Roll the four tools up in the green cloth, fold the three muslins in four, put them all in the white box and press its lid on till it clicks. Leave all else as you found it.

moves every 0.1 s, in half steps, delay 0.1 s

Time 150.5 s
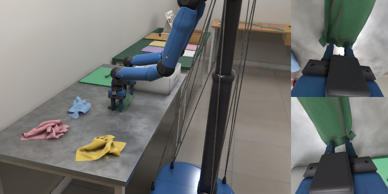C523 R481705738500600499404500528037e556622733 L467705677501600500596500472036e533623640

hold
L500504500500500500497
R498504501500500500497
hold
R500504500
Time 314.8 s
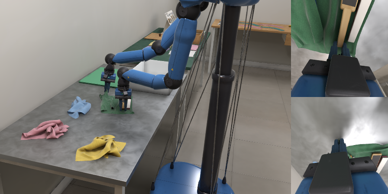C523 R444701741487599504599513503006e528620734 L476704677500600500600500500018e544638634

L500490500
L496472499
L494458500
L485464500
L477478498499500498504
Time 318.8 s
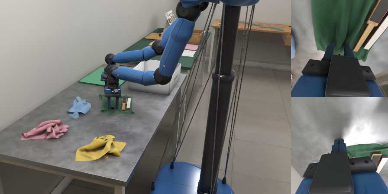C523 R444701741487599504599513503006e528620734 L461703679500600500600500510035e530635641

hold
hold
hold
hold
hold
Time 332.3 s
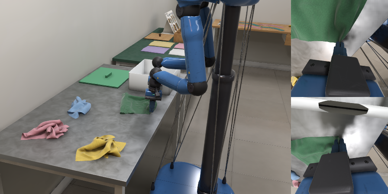C523 R523702729493600499600507498006e607636733 L518702670492600500600508499002e571635606

R500502500 L500502500
hold
hold
R500498500502500499510 L499498498498498501510
R500498500502498499514 L499498498498498501518
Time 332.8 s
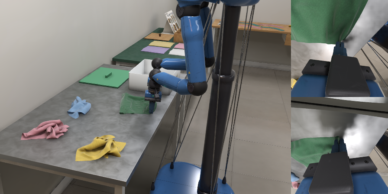C523 R522703729493600499600507498006e606636732 L518703670493600501600507499002e571635606

hold
R501498502500500500520 L502498499498500499518
R501492502 L501492498
R500484500 L499484498
R496462499 L496462499
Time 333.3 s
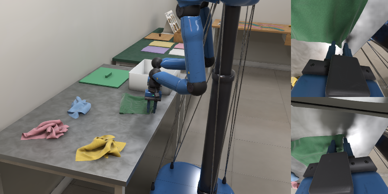C523 R522702729493600500600507499026e606636733 L518702669493600499600507499026e570635607

R492444500 L494444500
R484454501 L485454500
R473472501501500498503 L477474500499500498503
R455482503 L461484501
R439486505501500496505 L446486501501500496504
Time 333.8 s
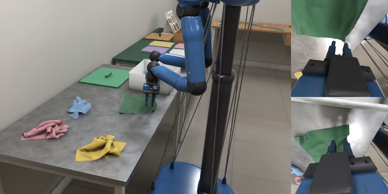C523 R518691729494600501600506499026e602637732 L514691669494600499600506499027e571636609

R429488506500500494500 L437488499500500494500
R424490505500500494503 L433490499
R429492506499500496500 L437492499499500496500
R439492505499500496500 L444492500499500496504
R455494503 L458494500499500496500
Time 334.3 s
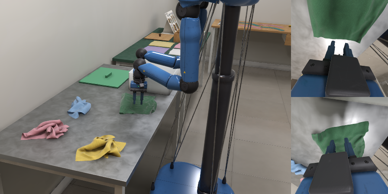C523 R498689731499600500600501499032e581639732 L497689669499600500600501499034e563638621

R470496503499500498500 L473496500
R486498502 L487498500
R496498499500500500503
hold
hold
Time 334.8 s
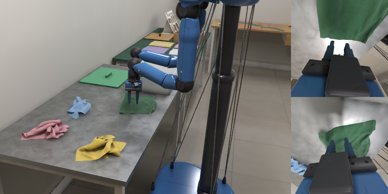C523 R492688731500600500600500499032e572638732 L492688669500600499600500499034e558639626

hold
R500500500500500500503
hold
hold
R488512501 L494510500
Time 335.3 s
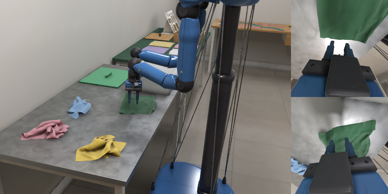C523 R492688731500600500600500499035e572638732 L492688669500600499600500499034e558639626

R475524501501500502497 L488522501502502499497
R469530501 L482530503
R467534501 L480534504
R473532501 L484532503
R484528501 L492530500
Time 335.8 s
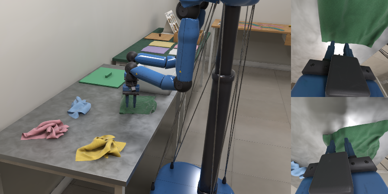C523 R485696731500600500600500499032e566637732 L488695669501600500600499498031e556639627

R492526500 L496526501
R496524499 L496524501
R498518499 L496518501
R498512501 L498512501
R498506501 L500506500
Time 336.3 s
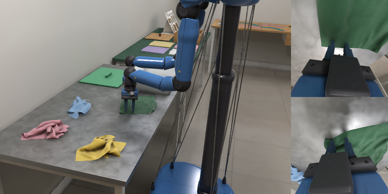C523 R483702731500600500600500499032e563637732 L486702670500600500600500498031e554639628

R500502500 L500502500
hold
hold
hold
hold
R500502500 L499502498
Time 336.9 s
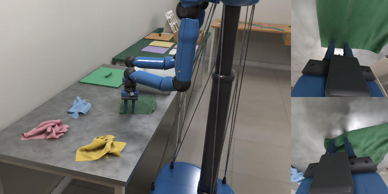C523 R483703731499600500600501499032e563637732 L486703670500600500600500498031e554639628

R500506500 L499506498
R499510498499502498500 L500510500
R499510498499502498497 L500510500
R500508500 L500508500
hold
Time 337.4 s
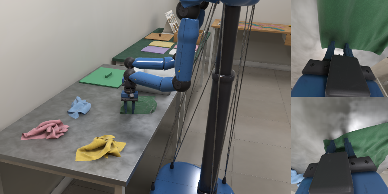C523 R483705731500600500600500498032e562637732 L486705669500600500600500498031e554639628

R500502500500500500496
hold
R500500500500500500503
hold
hold
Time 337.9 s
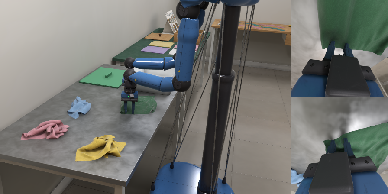C523 R483705731500600500600500498028e562637732 L486705669500600500600500498031e554639628

hold
R500502500
L500502500
R500502500
L500504500
hold
R500504500
R500504500500500500497 L500504500501500502496
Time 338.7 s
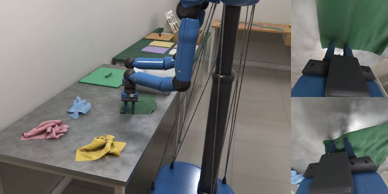C523 R483705731500600500600500498031e562637732 L486705669500600500600500498031e554639628

R502504499
R502502499
hold
hold
R502504499
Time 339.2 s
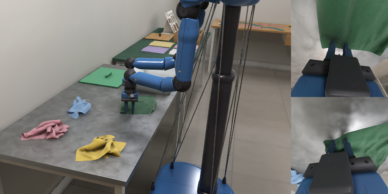C523 R483705731500600500600500498028e563637732 L486705669500600500600500498028e554639628

L500502500
R501504502499500498497
R501504502499500498490 L500504500
hold
R502504499500500500509
hold
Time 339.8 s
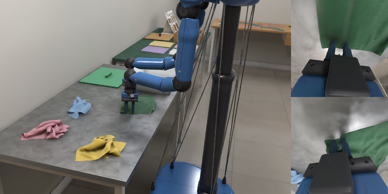C523 R483705731500600500600500498019e562637732 L486705669500600500600500498027e554639628

hold
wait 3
R502504499499500498497 L500504500500500500497
hold
R502504501499500498494 L502504499500500500504
hold
